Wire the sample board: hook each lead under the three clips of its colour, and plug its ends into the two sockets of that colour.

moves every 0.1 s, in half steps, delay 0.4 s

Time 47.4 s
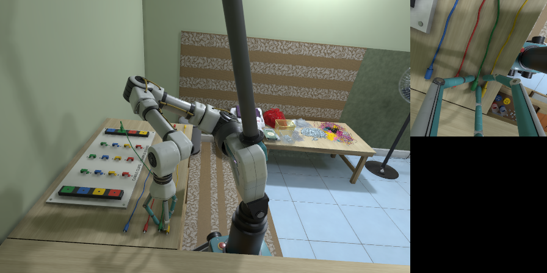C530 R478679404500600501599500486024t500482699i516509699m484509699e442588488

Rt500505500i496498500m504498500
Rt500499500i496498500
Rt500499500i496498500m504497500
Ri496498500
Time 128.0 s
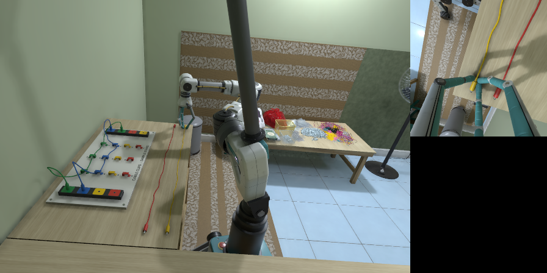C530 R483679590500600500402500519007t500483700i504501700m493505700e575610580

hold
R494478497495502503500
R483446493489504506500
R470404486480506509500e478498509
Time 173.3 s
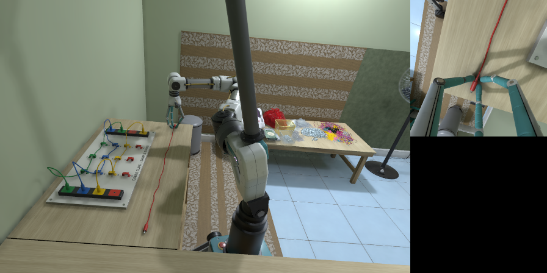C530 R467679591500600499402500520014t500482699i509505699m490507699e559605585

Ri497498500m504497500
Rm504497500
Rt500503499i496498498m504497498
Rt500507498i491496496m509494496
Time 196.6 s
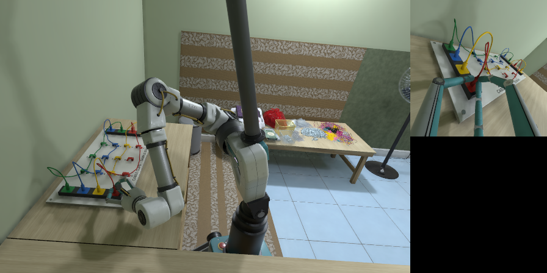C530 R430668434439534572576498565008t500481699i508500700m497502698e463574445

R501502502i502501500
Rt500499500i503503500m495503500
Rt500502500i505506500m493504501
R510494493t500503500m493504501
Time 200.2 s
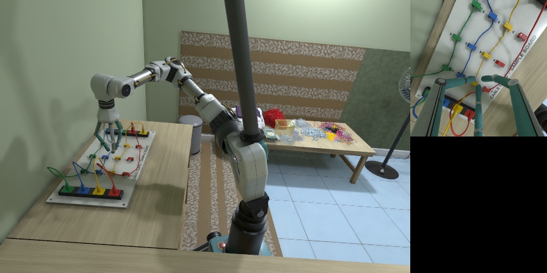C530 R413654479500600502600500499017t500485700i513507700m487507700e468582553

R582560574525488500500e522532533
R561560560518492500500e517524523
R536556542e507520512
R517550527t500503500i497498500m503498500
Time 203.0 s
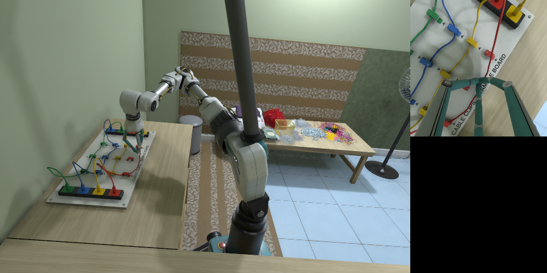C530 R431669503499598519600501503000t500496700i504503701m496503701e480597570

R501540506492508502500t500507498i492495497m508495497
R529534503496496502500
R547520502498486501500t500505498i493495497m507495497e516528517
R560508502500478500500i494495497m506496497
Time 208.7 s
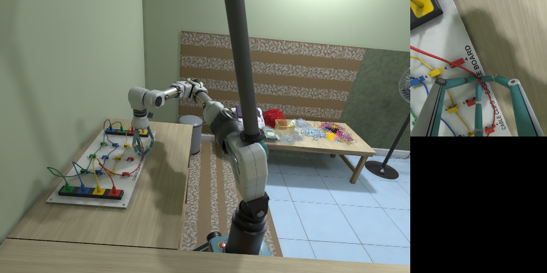C530 R438675507501600500559500419013t500487699i511507699m489506700e494614581

Rt500506500i494497500m507496499
Rt500506500i494496499m507496499
Rt500508499i497498498m508496498
Rt500507497i492495496m509495496
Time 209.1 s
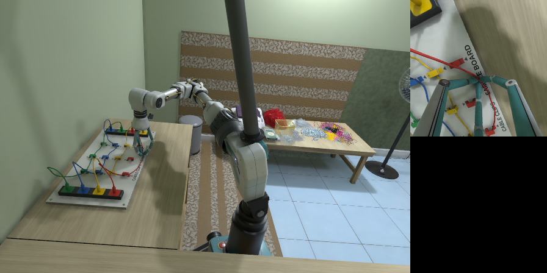C530 R437676507500600500559500419004t500492700i509505700m493504701e495614581

Rt500511495i486491494m514492493
Rt500512495i483489494m516491493
Ri484490494
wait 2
R502478504500502500500
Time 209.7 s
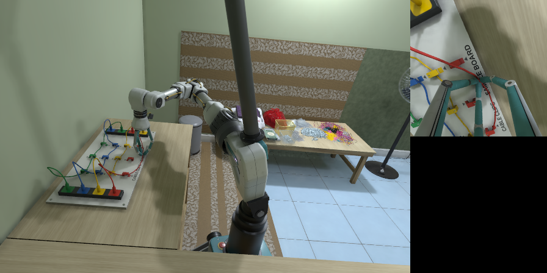C530 R437676507500600500559500419000t500496700i508505701m495503701e494614581

R497458504500506500500
R482456505500518500500e476472488
R465472507500530500500e469470485
R452488507500540500500e465470480
R446498508500544500500e462474479
R443500508500548500500e462476475
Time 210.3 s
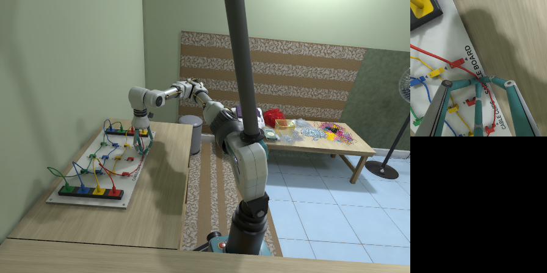C530 R437673507500600500558500418000t500496700i507505701m495503701e494613581

R443500508500548500500e462476475
R443502508500548500500e461478478
R446504508499548503500e464478474
R452512507499544503500
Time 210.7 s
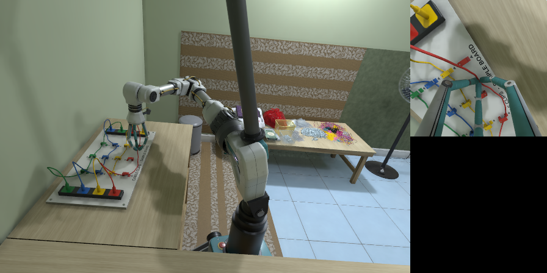C530 R431669508500600500541500409000t500496700i507505701m495503701e491610579

R463520506499536503500
R485532506500524500500
R506540503500510500500
R524534503500496500500
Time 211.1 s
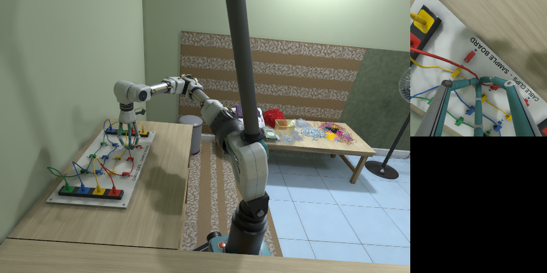C530 R421669509501600500515500401000t500496700i507505701m495503701e486607576

R535522502500484500500
R544510502500472500500
R553504501500464500500
R559502500500458500500
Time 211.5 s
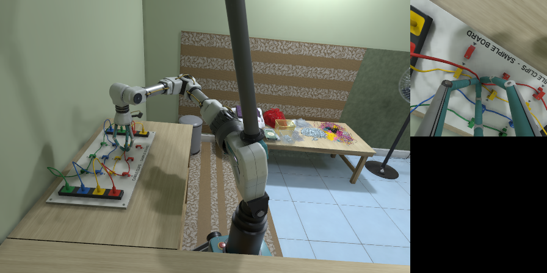C530 R417673509500600500499500400000t500496700i507505701m495503701e484607575

R559502500500458500500
R553502501500462500500
R544502502500470500500t500511496m515492493
R529502503500480500500t500506497i490493495m510495495
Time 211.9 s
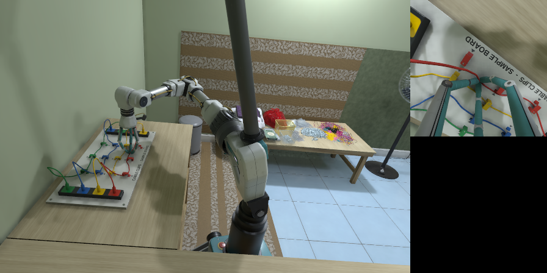C530 R424676509500600500512500401000t500496700i507505701m495503701e488610577

Rt500497498i498498497m500500497
R505502502t500491499i504502498m494504498
Rt500490500i505503499m493506499
Ri505503501m493507501
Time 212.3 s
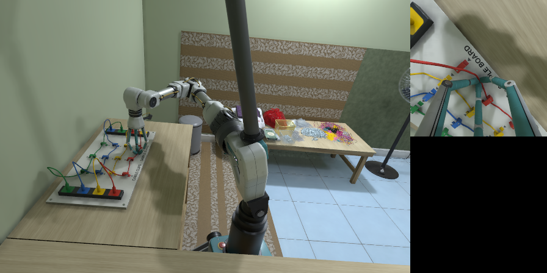C530 R432676509500600500533500405000t500496700i507505701m495503701e493613580

Rt500498501i503501501
Ri501500500m499501500
R501498502t500497500i503501500m498501500
R496484502t500496500i504502500m497502500
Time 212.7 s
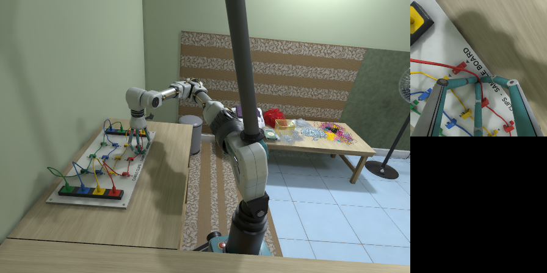C530 R434676509500600500537500407011t500487699i510507699m490505699e494613581

R490466503
R486446503m498501500
R486430503
R488416502
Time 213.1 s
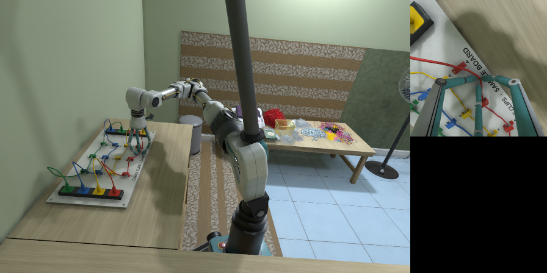C530 R434675509500600500537500407020t500483700i514508700m486508699e494613581

R496408500t500504500i497498500m502498500e479456482
R520414494499492498500t500504499i496498499m503498499e489458488
R544428488499486498500t500508497i491495497m509495497
R562454485500480500500t500501500i499500500m500501500
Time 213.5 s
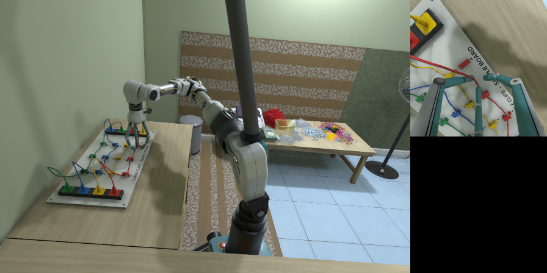C530 R432666509500600500537500407026t500481700i517510700m484510699e492611580

R567476485500480500500t500503499i496498499m503498499
R551492489500484500500t500498502i502501502m498501502
Rt500499501
Rt500498501i502501501
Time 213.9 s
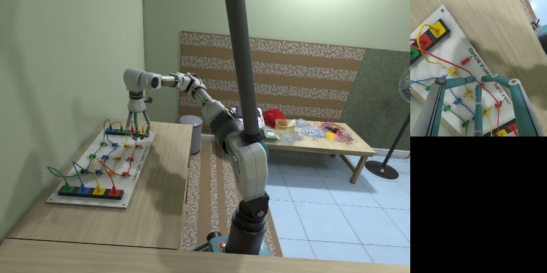C530 R435653508500600500541500409012t500488698i511506698m489506698e491606578

hold
hold
hold
R478502514509496500500t500499500i501501500m499500500
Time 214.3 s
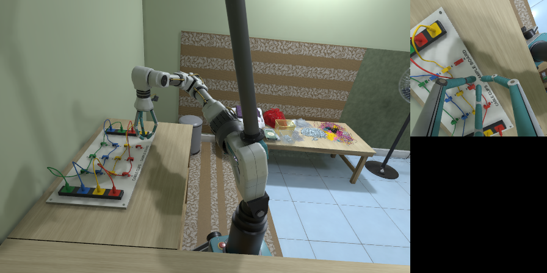C530 R442651506500600500548500413016t500486700i512507700m488507700e493606580

R454504524519490501500
R424506536530484502500
R404508544539480504500e431454451
R392508553543478504500e427452444
R392510553544478506500
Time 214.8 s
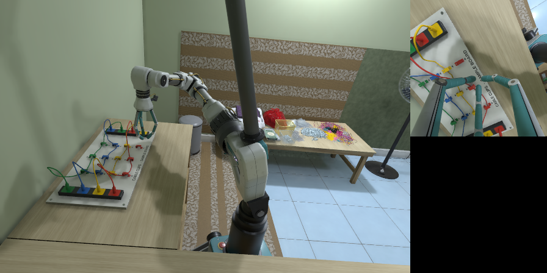C530 R441651507500600502550502413017t500485700i513508700m487507700e493606579

R413520549536482504500
R440530541527488504500
R467538531
R486540525t500503500i497498500m503499500
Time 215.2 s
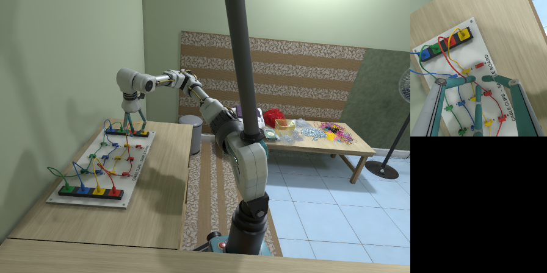C530 R425651515497597523559520421018t500485700i513508700m487507700e484600573

R495528516t500506500i495497500m505498500
Rm505498500
R500508504t500506500i495497500m505497500
Rt500506500i495497500m505497500
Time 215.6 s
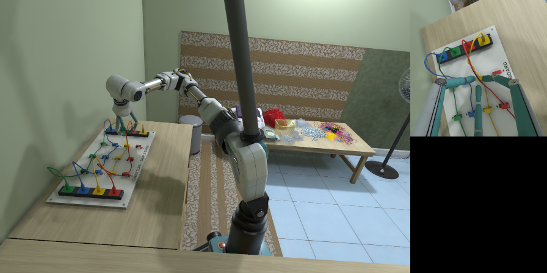C530 R415656522495593536563531429018t500485700i513508700m487507700e477599569

Rt500506500m505497500
Rt500507499i494496499m506497499
Rt500508499i493495499m507496499
Rm507496499
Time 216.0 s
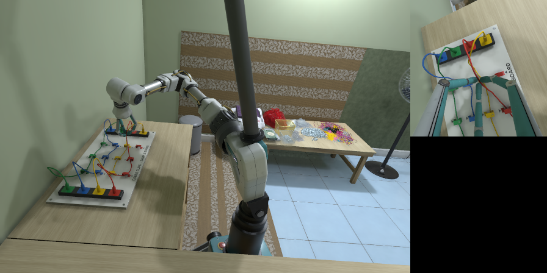C530 R414658523494593536563532429006t500492700i508505700m492505700e478600569

Rt500503499i497496498m508496499
Rt500509497i490492496m509495496
Rt500513495i484489493m514492493
Rt500514494i483489492m515491492
hold
Rt500513495
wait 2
R519508510493504499500
R540516520484510499500
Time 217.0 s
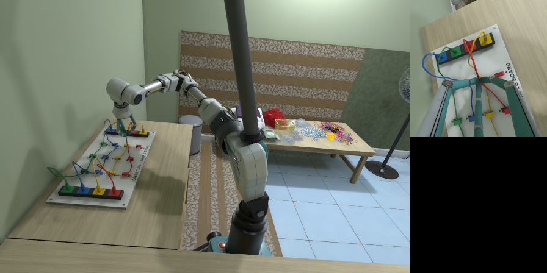C530 R414658523494593536563532429000t500496700i507506702m495503701e478601569

R562524531475518500500
R576530537468524499500m515492493
R584536539463528499500
R588538542461528498500
R584542539462526497500
R575546535467524497500
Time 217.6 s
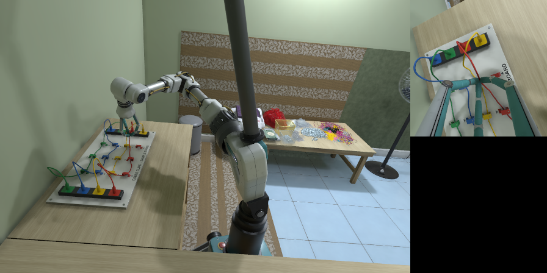C530 R419660525495595530560527425000t500496700i507506702m495503701e483604574

R550554526477516499500
R524558515
R489544508495500498500
R461528503497492499500
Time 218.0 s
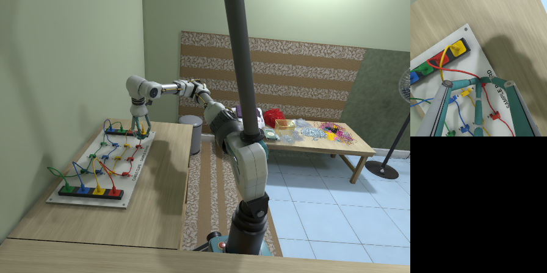C530 R433666530499599510548510413000t500496700i507506702m495503701e501617584

R442512501498488501500
R433506502500484500500
R428504502500484500500
R427502503500482500500
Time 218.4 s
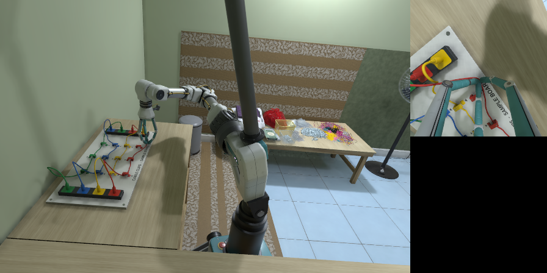C530 R438674532500600500542500409000t500496701i507506702m495503701e511624587

R428502502501484502500e440464477
R435502501499484503500i484489493e446464479
R454502499t500507497i489492495m509494495e459472483
Rt500497498i498497497m500500497e476482488
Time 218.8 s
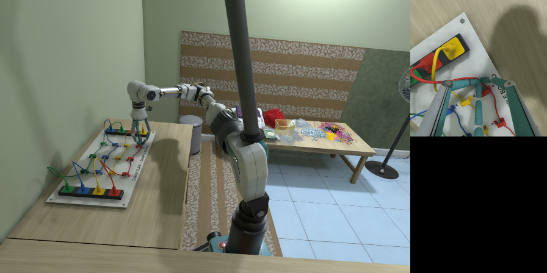C530 R428676532501600500549499413000t500496700i507506702m495503701e503620585

Rt500490499i504501498m493504499
Rt500490499i505502498m492505499
Rt500491500i505503499
Rt500498500i502501500m498501500
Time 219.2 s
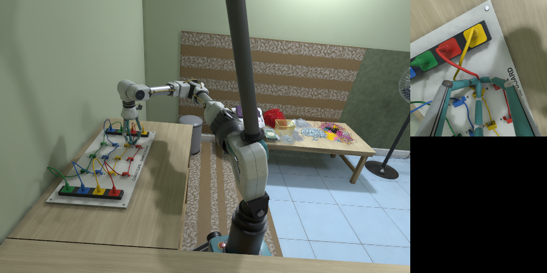C530 R418675531501600500556499417000t500496700i507506702m495503701e496615582

hold
hold
hold
R502500504t500497500i503502500m496503501
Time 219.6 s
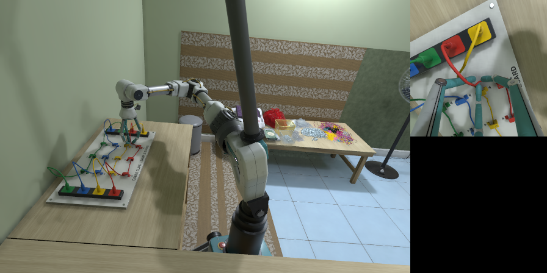C530 R417676531500600500557500418016t500485699i512507699m488507699e495614581

R508484502t500495500i504502500m494504501
R514462501m493504501
R517434502
R517414502m498501500
R516400501m501499499
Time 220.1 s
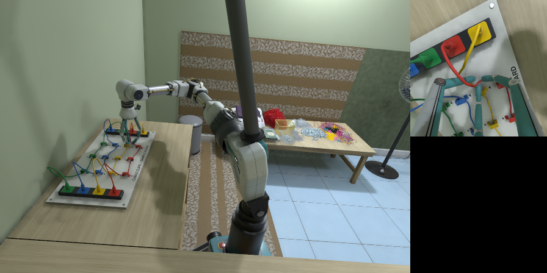C530 R417675531500600500557500418019t500483699i514508699m487507699e495614581

R519396492t500502500i498499500m504498499
R534418462502504499500t500504500i496498500m505497500
R552448427501508497500t500504500m504498500e481464485
R567476401499510498500t500501500e478466484
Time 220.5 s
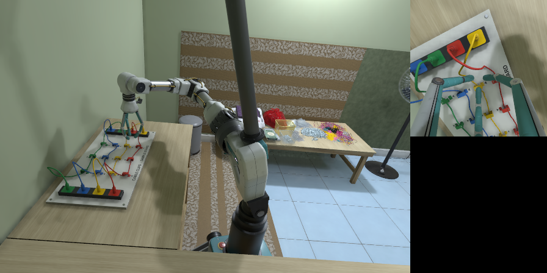C530 R419665531500600499557500418028t500480699i517509699m481511700e496613582

R572490392499512498500t500505499i493496498m507496498e475464482
R569498400499512498500t500501500i498499500m502499500e475466482
R557500415499510498500t500505499i494497498m506497498e474464480
R539500445t500499501i503502501m497502501
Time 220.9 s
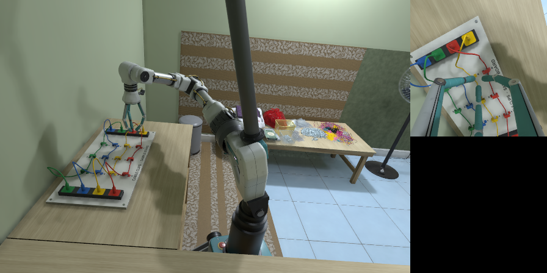C530 R424652524500600500555500416019t500484699i513507699m486508699e494609580

hold
hold
hold
hold
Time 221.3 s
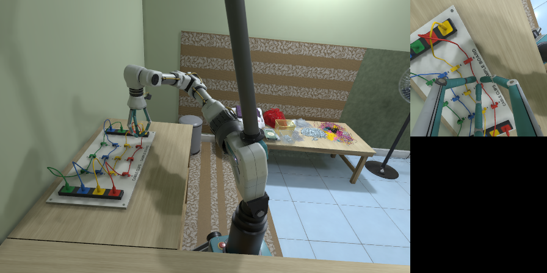C530 R435651508500600501549500413009t500488699i508505698m491505698e491605578

R522490502t500497500i503502500m498501500
R542478503t500491500i508504500m493504500
R569460502t500487500i512507500m489507500
R587450502t500484500i514508500m486508500
R598442502t500487500i512507500m487507500e513502507
